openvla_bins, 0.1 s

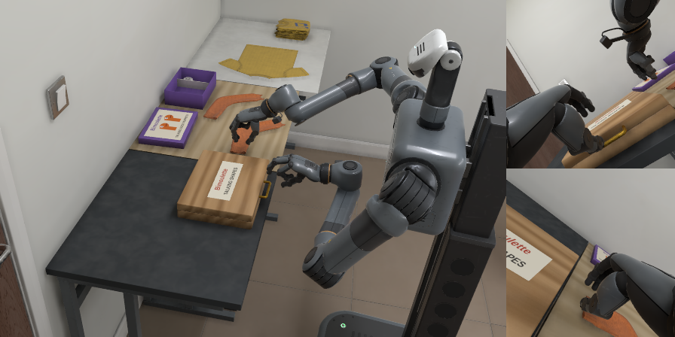R -36 -102 1886, -21 79 58, -95 -30 6, 24, tips 17 27 123, 25 67 125, 6 67 125, -13 40 67. L 78 24 1696, -75 45 49, 64 69 34, 50, tips 17 -14 124, 27 -80 125, 6 -80 125, -13 -41 66. Base. Camera 1102, 5 -81 -58

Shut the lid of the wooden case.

128 128 128 128 128 128 64 128 128 128 128 128 128 128 128 128 128 128 128 130 122 123 126 132 122 134 128 128 128 128 128 128 128 128 128 128 128 128 128 128 128
